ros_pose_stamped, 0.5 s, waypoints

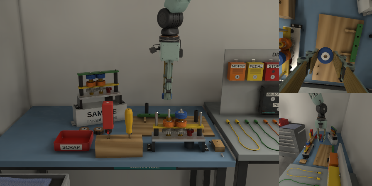R 846 87 171, 3 -1 -100, 87 -49 3, 47. Camera -236 840 563, 84 -47 -29, -49 -87 0
pose: {position: {x: 0.8459, y: 0.0870, z: 0.1708}, orientation: {x: 0.863, y: 0.504, z: 0.010, w: 0.009}}
gripper: {position: 0.0473}

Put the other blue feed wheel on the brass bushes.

pose: {position: {x: 0.7151, y: 0.1671, z: 0.1917}, orientation: {x: 0.863, y: 0.505, z: 0.000, w: 0.001}}
gripper: {position: 0.0383}
